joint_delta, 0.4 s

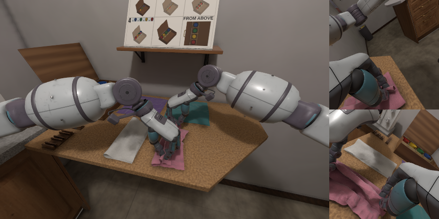R joints 113 31 -74 93 99 -68 -28, 746 42 952, 1 0 -100, 7 100 0, 0, tips 22 52 151, 30 69 154, 6 66 153. L joints 112 54 -76 122 105 -65 -30, 564 71 945, 0 0 -100, 8 100 0, 0, tips 21 -50 152, 30 -68 155, 6 -65 154. Torso joints 355. Base. Head 10 32. Camera 248 15 1327, 84 14 -52, 17 -99 0

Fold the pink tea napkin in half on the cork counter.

R487518502507499503485500t501508497i499492497m500499500 L502490485500488514509500t502489497i499511496m500502498 B500500500 E499500
